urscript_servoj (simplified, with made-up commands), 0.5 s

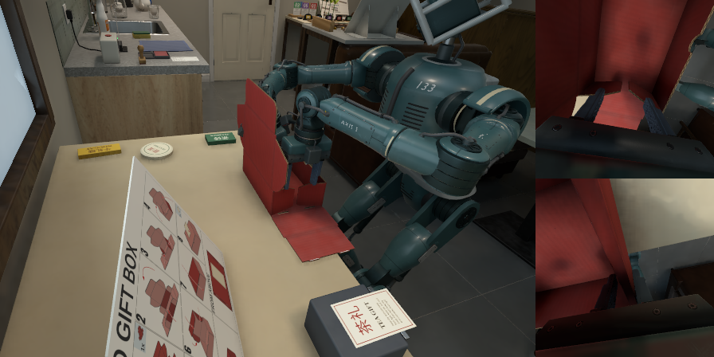R joints 82 27 -83 86 102 -104 60, 428 -108 838, -38 0 -93, 1 -100 -1, 27. L joints 93 29 -86 95 92 -94 -23, 469 97 887, 1 0 -100, -100 -2 -1, 68. Torso joints 280. Base. Camera 819 694 1334, -34 -77 -54, -93 35 8
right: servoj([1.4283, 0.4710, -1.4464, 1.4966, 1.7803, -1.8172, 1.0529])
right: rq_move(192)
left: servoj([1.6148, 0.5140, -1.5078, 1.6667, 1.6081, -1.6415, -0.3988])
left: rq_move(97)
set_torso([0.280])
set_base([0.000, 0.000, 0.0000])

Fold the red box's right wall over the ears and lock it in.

right: servoj([1.4192, 0.4872, -1.4486, 1.5013, 1.7731, -1.8103, 1.0341])
right: rq_move(221)
left: servoj([1.6013, 0.5112, -1.5179, 1.6560, 1.6052, -1.6359, -0.4055])
left: rq_move(94)
set_torso([0.279])
set_base([0.000, 0.000, 0.0001])
